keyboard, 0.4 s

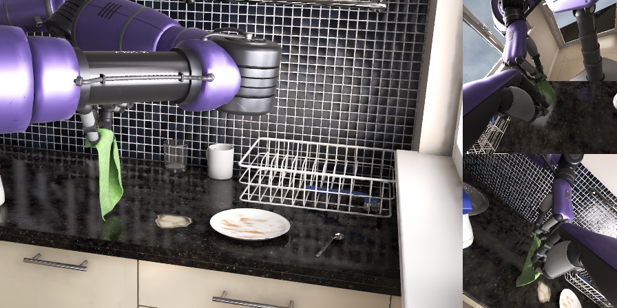R -319 387 1512, 2 99 12, 15 -12 98, 0, tips 26 67 218, 43 90 220, 12 93 220, -18 75 98, -39 74 89. L -354 385 1666, -1 100 -1, -50 1 87, 0, tips 26 -75 217, 41 -89 219, 11 -99 220, -18 -75 98, -39 -73 89. Camera 614, 1 27 96, 100 -4 0

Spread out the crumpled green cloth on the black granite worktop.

R> d67 r38 w45 k3 L> d55 r39 w42 q12
